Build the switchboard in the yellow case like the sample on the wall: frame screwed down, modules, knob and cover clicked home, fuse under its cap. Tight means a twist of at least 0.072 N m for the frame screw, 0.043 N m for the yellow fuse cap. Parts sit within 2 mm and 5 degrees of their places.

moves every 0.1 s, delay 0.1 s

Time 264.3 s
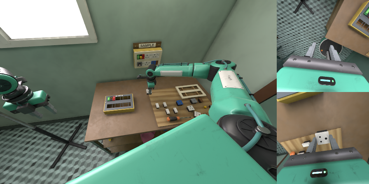C549 R520651384500600500492500600043e602570346 L391601302500600500592500540049e342556224 E476549

R449499491500499500500e457504517
R449499491e456503515
R450498492501499501500e456505512
R450498492501498501500e454506510
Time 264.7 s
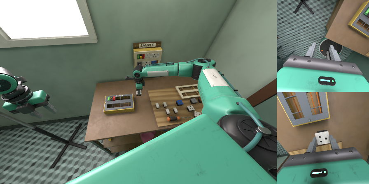C549 R498651380501600500491501600043e583572353 L391600302500600500592500540049e342556224 E476549

R450499491e452506508
R450499491500499500500e452506505
R450499492e449505503
R452500492500499500500
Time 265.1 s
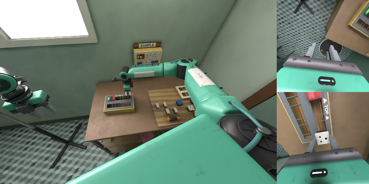C549 R472651377500600500489500599043e558574357 L391600302500600500592500540049e342556224 E476549

R457501493
R470505494501499501500
R483507496
R494505498
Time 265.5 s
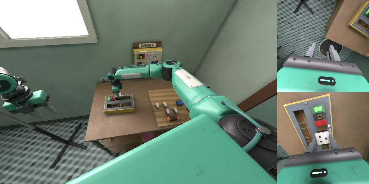C549 R456653374501600500487500599043e546576356 L392600302500600500592500540049e343556224 E476549

hold
hold
hold
hold
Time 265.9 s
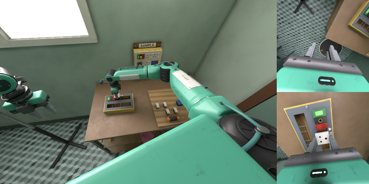C549 R454654374500600500487500599043e544577356 L392600302500600500592500540049e343556224 E476549

hold
hold
R502499500
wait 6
R501504500
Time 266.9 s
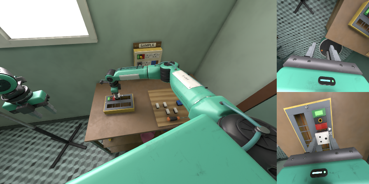C549 R454654374500600500487500599043e544577356 L392600302500600500592500540049e343556224 E476549

R501510500500501500500
R501513500
R501514500
R501515499
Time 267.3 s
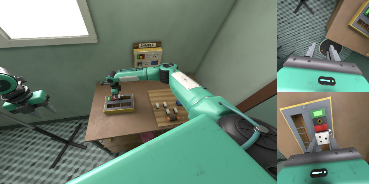C549 R454660374500600500488500599043e542581355 L392600302500600500592500540049e343556224 E476549

R501515499e494505498
R501515500e495507497
R501513500e495508497
R501514500
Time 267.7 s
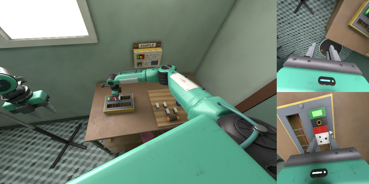C549 R454664375500600500488500599043e541582355 L391600303500600500592500540049e342556225 E476549

hold
hold
hold
R501508500
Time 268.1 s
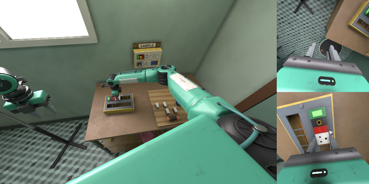C549 R454664375500600500488500599043e540582356 L391600303500600500592500540049e342557225 E476549

R501502499500500500510
R501501499500500500508
hold
hold
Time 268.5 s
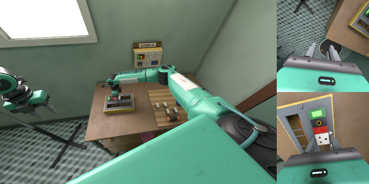C549 R454664374501600500488500599051e541582354 L391600303500600500592500540049e343556224 E476549

R502498499
R503489499
R507480498500500500509
R521476496
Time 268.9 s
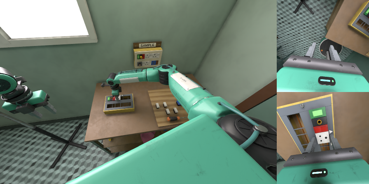C549 R456660374501600500488500599057e544580355 L392600302500600500592500540049e343556224 E476549

R536477494500499501500
R547486492e545488504
R552495491
R553500490
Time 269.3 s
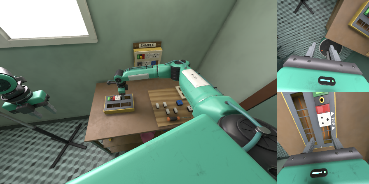C549 R474653371499600501487499599060e563575357 L392600302500600500592500540049e342556224 E476549

R554501490499499499500
R553500490
R553500490
R553500490e546493486
